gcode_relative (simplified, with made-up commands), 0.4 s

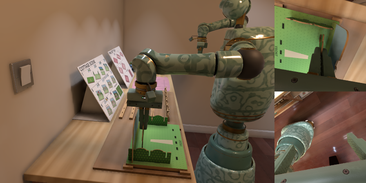R 283 -384 231, -1 0 -100, 0 -100 0, 110. L 344 646 138, 0 1 -100, 96 29 0, 2. Base. Camera 143 1210 461, 35 -88 -32, -92 -39 3

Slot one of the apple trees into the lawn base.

T2 G91 G1 X1.0 Y0.7 Z-1.5 A-0.3 B0.2 C0.0 S0.0
